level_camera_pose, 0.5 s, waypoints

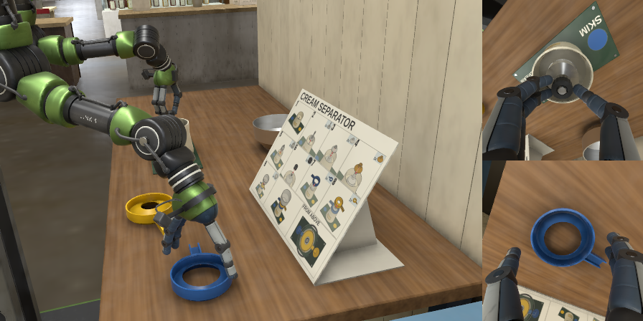R -95 485 699, 0 100 1, -80 0 59, 126, tips 0 -76 145, 12 74 147, -12 74 146. L -242 400 1374, 0 100 -1, 49 1 87, 30, tips 0 25 145, 12 -23 147, -12 -22 147. Base. Camera 545, -1 39 92, 100 4 0
R476621425500600501420500559126t500500500i500500500m500500500 L440600594500600499549501587030t500500500i500500500m500500500 B500500500

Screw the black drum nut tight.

R476621425500600500419500559126t500501500i500499499 L440600594500600500455500589025t500497500i500502500m500502500
